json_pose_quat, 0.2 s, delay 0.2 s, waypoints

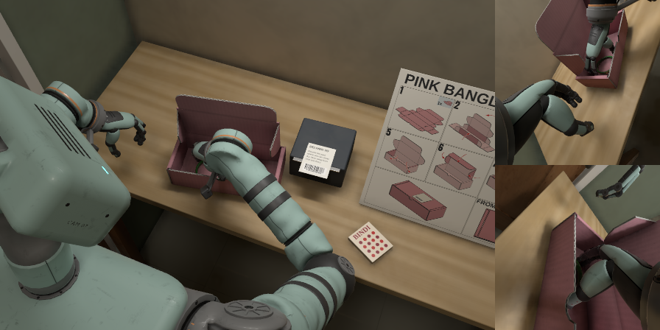R 478 33 798, 16 -7 -98, 39 92 0, 75, tips 13 -5 104, 18 84 105, 3 83 105. L 417 192 882, -8 3 -100, -90 43 8, 40, tips 13 -13 104, 18 -66 105, 4 -66 105. Base. Camera -44 -327 1743, 49 26 -83, 40 -92 -5
{"right": {"position": [0.478, 0.033, 0.798], "rotation": [0.086, 0.200, 0.976, -0.018], "gripper": 0.075, "thumb": [0.013, -0.005, 0.104], "index": [0.018, 0.084, 0.105], "middle": [0.003, 0.083, 0.105]}, "left": {"position": [0.417, 0.192, 0.882], "rotation": [0.024, 0.535, -0.844, -0.034], "gripper": 0.040, "thumb": [0.013, -0.013, 0.104], "index": [0.018, -0.066, 0.105], "middle": [0.004, -0.066, 0.105]}, "base": [0.000, 0.000, 0.000]}

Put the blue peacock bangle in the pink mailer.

{"right": {"position": [0.479, 0.033, 0.812], "thumb": [0.013, -0.004, 0.104], "index": [0.017, 0.083, 0.105]}, "left": {"position": [0.417, 0.191, 0.882], "thumb": [0.012, -0.013, 0.104]}}
